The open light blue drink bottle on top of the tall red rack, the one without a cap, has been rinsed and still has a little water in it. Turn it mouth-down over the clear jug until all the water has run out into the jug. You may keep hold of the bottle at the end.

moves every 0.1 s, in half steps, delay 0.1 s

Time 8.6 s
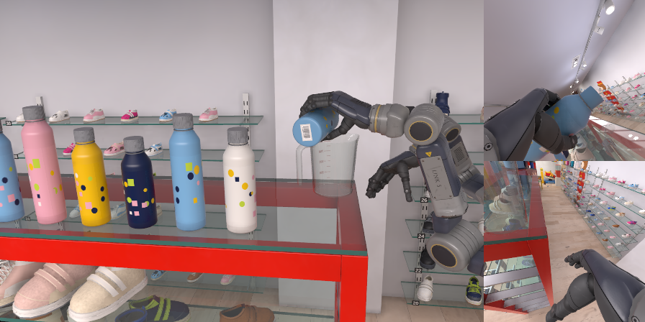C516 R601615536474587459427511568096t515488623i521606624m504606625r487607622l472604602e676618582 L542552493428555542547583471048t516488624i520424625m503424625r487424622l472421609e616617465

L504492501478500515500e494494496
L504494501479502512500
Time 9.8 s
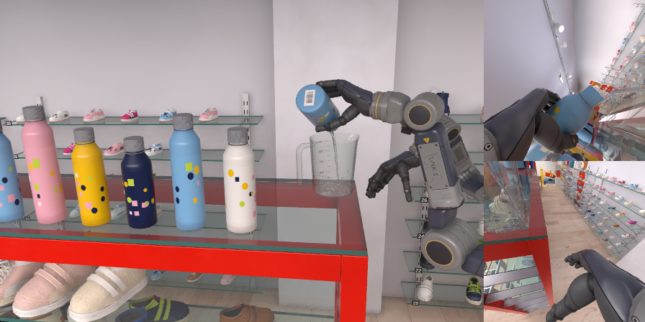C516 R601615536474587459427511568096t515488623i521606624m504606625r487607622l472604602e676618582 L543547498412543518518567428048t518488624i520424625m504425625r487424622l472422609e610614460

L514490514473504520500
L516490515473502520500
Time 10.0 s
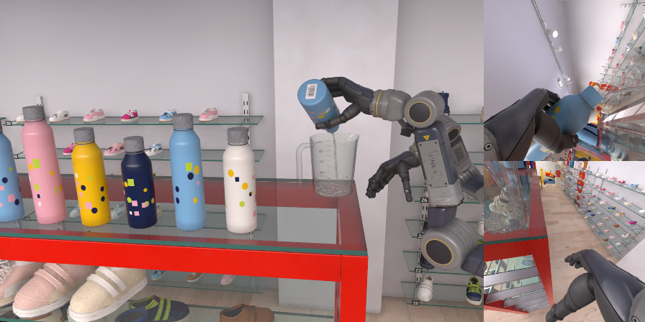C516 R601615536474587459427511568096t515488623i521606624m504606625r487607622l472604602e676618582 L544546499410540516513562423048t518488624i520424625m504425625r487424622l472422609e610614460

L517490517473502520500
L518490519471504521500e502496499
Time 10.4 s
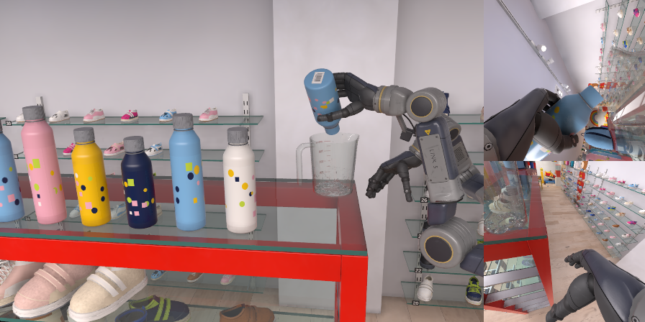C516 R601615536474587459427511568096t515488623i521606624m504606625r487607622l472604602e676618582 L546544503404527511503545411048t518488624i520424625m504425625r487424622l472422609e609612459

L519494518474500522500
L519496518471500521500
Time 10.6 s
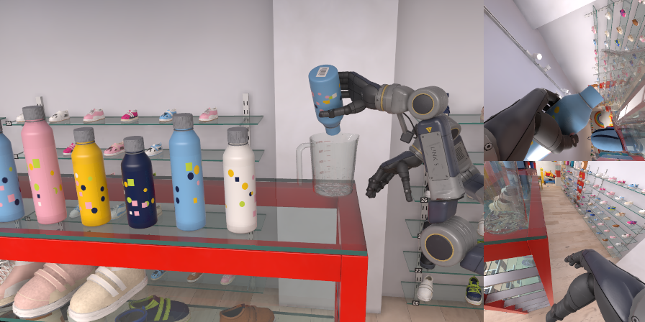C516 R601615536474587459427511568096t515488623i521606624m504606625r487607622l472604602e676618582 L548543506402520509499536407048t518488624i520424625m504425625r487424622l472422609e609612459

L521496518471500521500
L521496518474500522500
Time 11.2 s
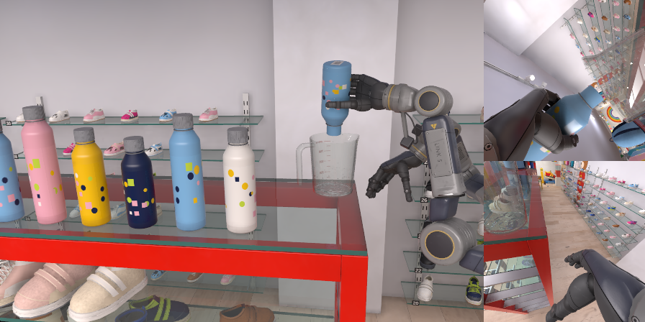C516 R601615536474587459427511568096t515488623i521606624m504606625r487607622l472604602e676618582 L554541513400499505495506400048t518487624i520424625m504425625r487424622l472422609e609612459

hold
hold
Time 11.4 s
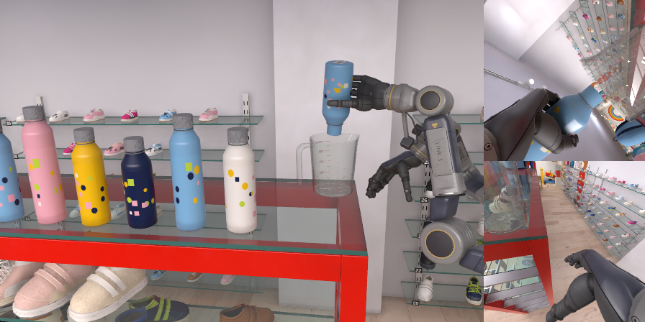C516 R601615536474587459427511568096t515488623i521606624m504606625r487607622l472604602e676618582 L555541514400496505495502400048t518487624i520424625m504425625r487424622l472422609e609611459

hold
hold
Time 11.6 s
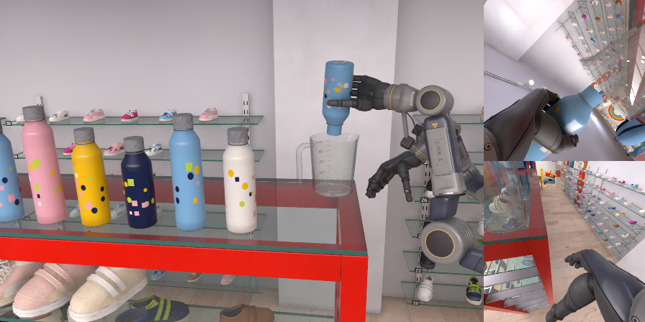C516 R601615536474587459427511568096t515488623i521606624m504606625r487607622l472604602e676618582 L555541514400496505495501400048t518487624i520424625m504425625r487424622l472422609e609611459

hold
hold
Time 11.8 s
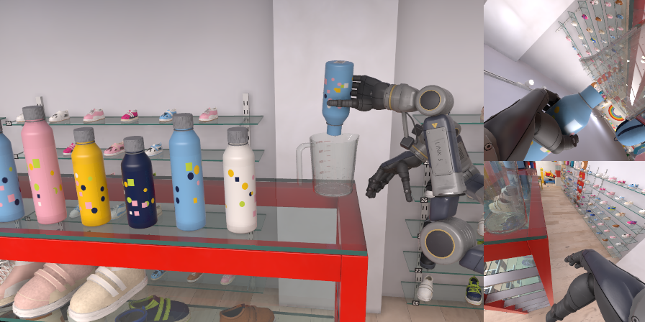C516 R601615536474587459427511568096t515488623i521606624m504606625r487607622l472604602e676618582 L554541514400496505495502400048t518487624i520424625m504425625r487424622l472422609e609611459

hold
hold
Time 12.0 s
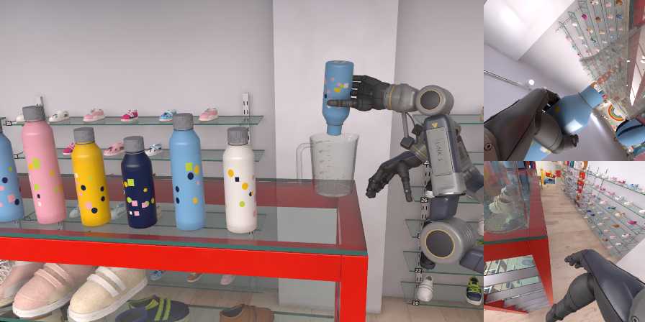C516 R601615536474587459427511568096t515488623i521606624m504606625r487607622l472604602e676618582 L555541514400496505494502400048t518487624i520424625m504425625r487424622l472422609e609611459

hold
L504498494
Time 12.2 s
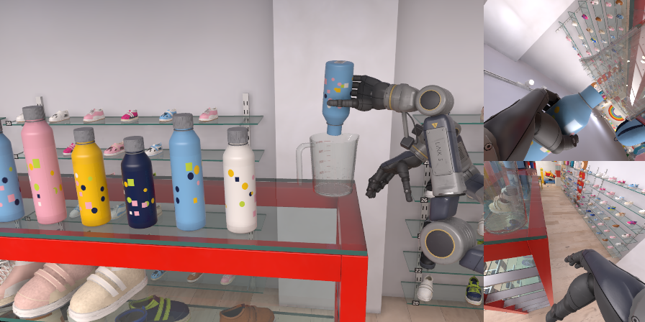C516 R601615536474587459427511568096t515488623i521606624m504606625r487607622l472604602e676618582 L555541514400496505494502400048t518487624i520424625m504425625r487424622l472422609e609611459

hold
L502498495500498500500
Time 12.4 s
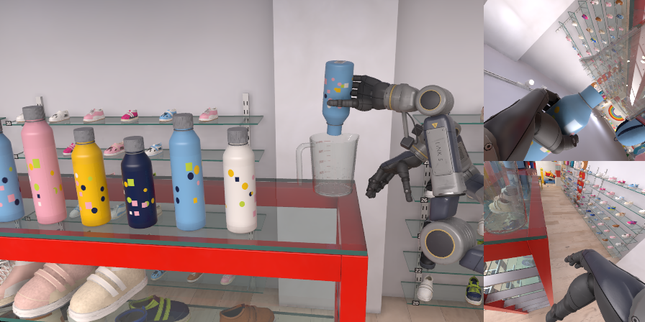C516 R601615536474587459427511568096t515488623i521606624m504606625r487607622l472604602e676618582 L555541513400496505494502400048t518487624i520424625m504425625r487424622l472422609e609611459

hold
hold
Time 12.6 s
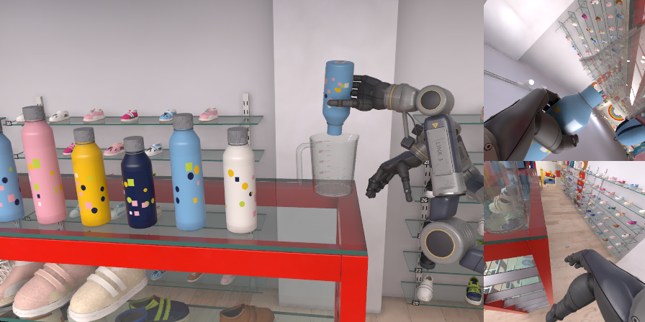C516 R601615536474587459427511568096t515488623i521606624m504606625r487607622l472604602e676618582 L555541513400496505495502400048t518487624i520424625m504425625r487424622l472422609e609611459

hold
hold
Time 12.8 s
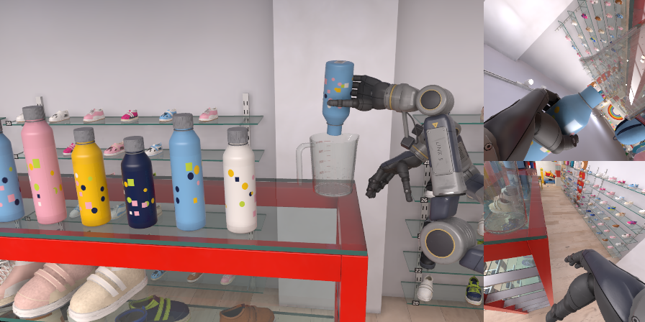C516 R601615536474587459427511568096t515488623i521606624m504606625r487607622l472604602e676618582 L555541513400496505495502400048t518487624i520424625m504425625r487424622l472422609e609611459

hold
hold
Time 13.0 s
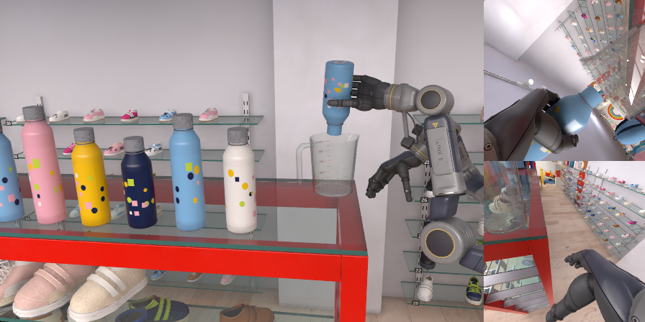C516 R601615536474587459427511568096t515488623i521606624m504606625r487607622l472604602e676618582 L555541513400496505495502400048t518487624i520424625m504425625r487424622l472422609e609611459

hold
hold
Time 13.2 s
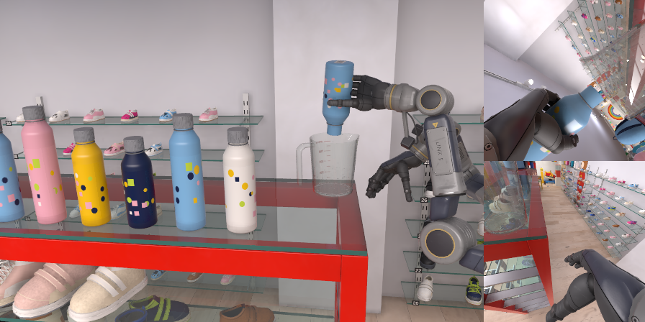C516 R601615536474587459427511568096t515488623i521606624m504606625r487607622l472604602e676618582 L555541513400496505495502400048t518487624i520424625m504425625r487424622l472422609e609611459

hold
hold
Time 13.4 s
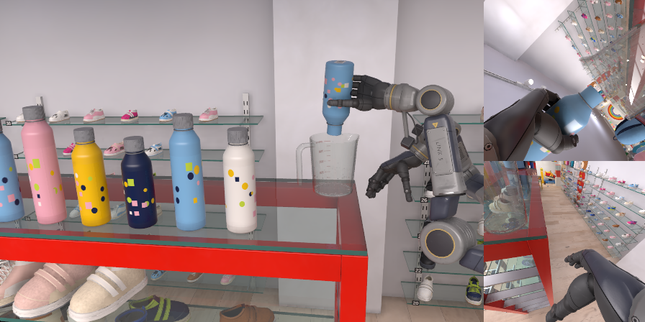C516 R601615536474587459427511568096t515488623i521606624m504606625r487607622l472604602e676618582 L555541513400496505495502400048t518487624i520424625m504425625r487424622l472422609e609611459

hold
hold
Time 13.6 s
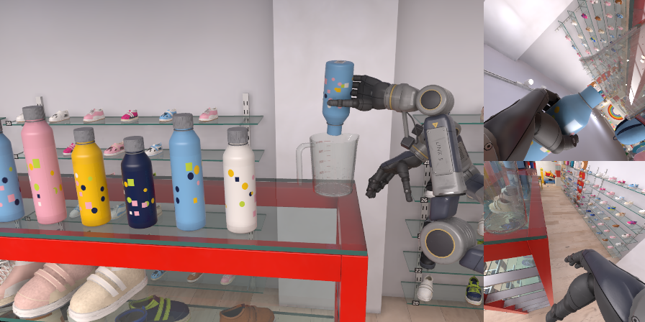C516 R601615536474587459427511568096t515488623i521606624m504606625r487607622l472604602e676618582 L555541513400496505495502400048t518487624i520424625m504425625r487424622l472422609e609611459

hold
hold
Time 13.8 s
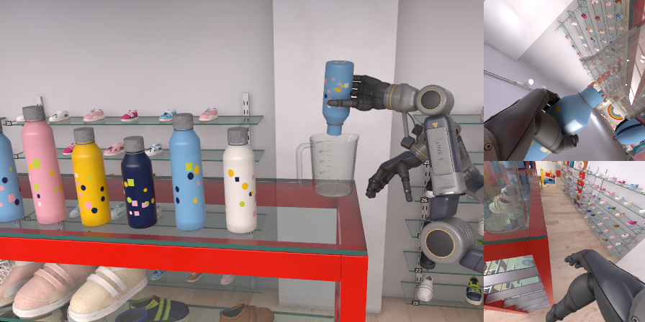C516 R601615536474587459427511568096t515488623i521606624m504606625r487607622l472604602e676618582 L555541513400496505495502400048t518487624i520424625m504425625r487424622l472422609e609611459

hold
hold
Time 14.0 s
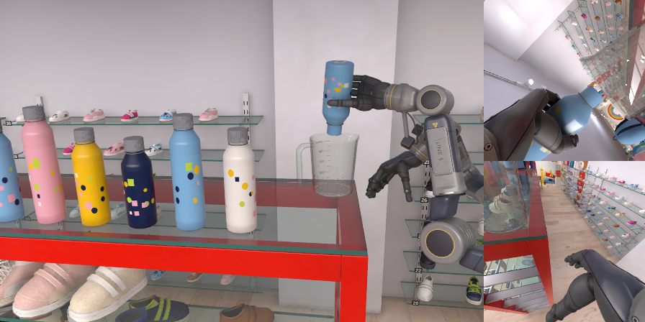C516 R601615536474587459427511568096t515488623i521606624m504606625r487607622l472604602e676618582 L555541513400496505495502400048t518487624i520424625m504425625r487424622l472422609e609611459

hold
hold
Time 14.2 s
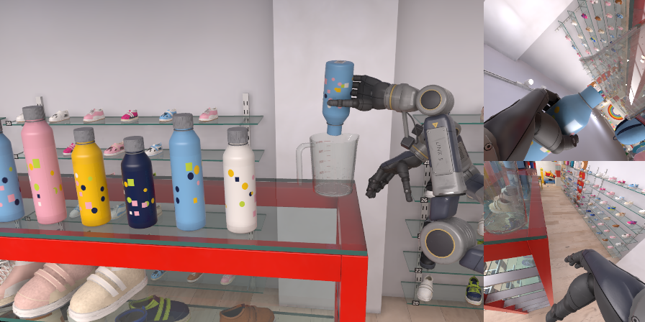C516 R601615536474587459427511568096t515488623i521606624m504606625r487607622l472604602e676618582 L555541513400496505495502400048t518487624i520424625m504425625r487424622l472422609e609611459

hold
hold
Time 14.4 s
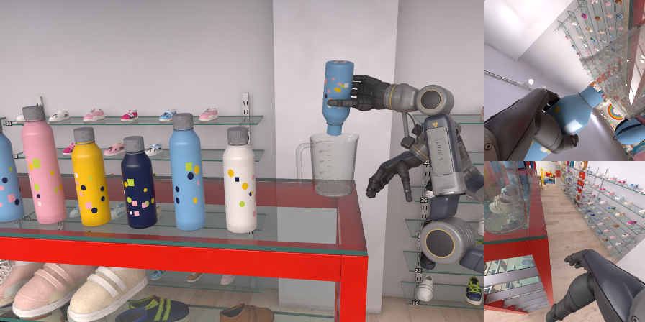C516 R601615536474587459427511568096t515488623i521606624m504606625r487607622l472604602e676618582 L555541513400496505495502400048t518487624i520424625m504425625r487424622l472422609e609611459

hold
hold
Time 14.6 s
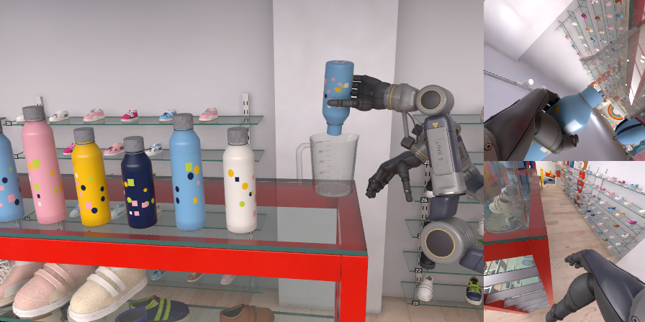C516 R601615536474587459427511568096t515488623i521606624m504606625r487607622l472604602e676618582 L555541513400496505495502400048t518487624i520424625m504425625r487424622l472422609e609611459

done
